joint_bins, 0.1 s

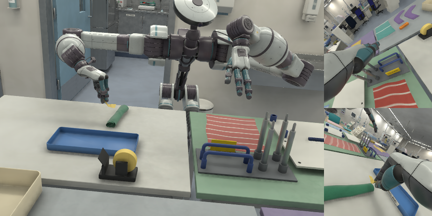R joints 127 102 -92 119 131 -42 -44, 580 -431 938, 21 33 -92, 68 63 38, 0, tips 16 46 154, 26 59 153, 9 56 79. L joints 123 37 -60 109 61 -103 61, 761 94 1079, 0 0 -100, -100 -2 0, 35, tips 72 -128 92, 38 -177 119, 6 -189 125. Torso joints 290. Base. Camera 1891 -270 1459, -92 7 -39, 4 100 8

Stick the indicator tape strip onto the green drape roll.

129 130 126 126 140 116 110 0 128 128 128 128 128 128 128 128 128 128 128 128 128 128 128 128 74 128 128 128 128 128 128 128 128 128 128 128 128 128
